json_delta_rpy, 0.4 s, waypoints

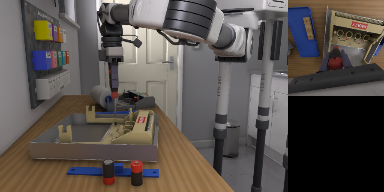R 588 -187 172, -1 0 -100, 15 99 0, 31. Base. Camera 861 564 278, -45 -87 -19, -89 46 -1

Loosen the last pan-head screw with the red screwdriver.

{"arm": {"position": {"x": 0.0, "y": 2.5, "z": -0.9}, "rotation": {"roll": 0.3, "pitch": 0.2, "yaw": 53.0}, "grip": 0.19}}
